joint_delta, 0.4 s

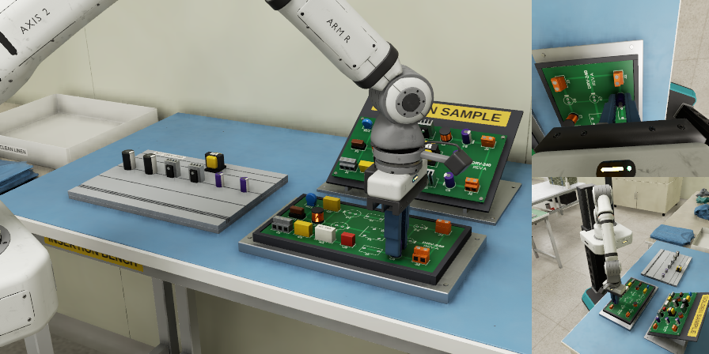R joints 25 50 87 0 43 41, 612 -254 51, -1 0 -100, -91 -41 0, 15. Torso joints 569. Base. Camera -53 -915 553, 51 76 -39, 82 -57 -5

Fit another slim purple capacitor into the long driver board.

R500499500500501500515 B500500500
